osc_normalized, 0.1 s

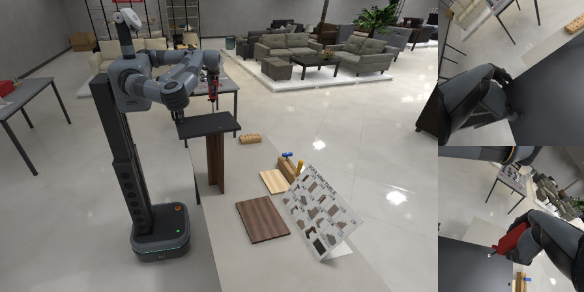R 459 -41 1360, -1 0 -100, 18 98 -1, 35, tips 7 22 122, 26 70 124, 6 76 125, -14 65 121. L 270 -74 1206, 4 -23 -97, 15 -96 23, 69, tips 17 -5 124, 28 -91 124, 6 -91 125, -17 -91 121. Base. Camera 319 -1262 1799, 12 82 -56, 99 -16 -1

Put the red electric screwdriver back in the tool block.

[0.000, 0.000, 0.006, 0.000, 0.000, 0.000, 0.59, 0.000, 0.000, 0.000, 0.000, 0.000, 0.000, 0.000, 0.000, 0.000, 0.000, 0.000, 0.000, 0.000, 0.000, 0.000, 0.000, 0.000, 0.000, -0.39, 0.000, 0.000, 0.000, 0.000, 0.000, 0.000, 0.000, 0.000, 0.000, 0.000, 0.000, 0.000, 0.000, 0.000, 0.000]
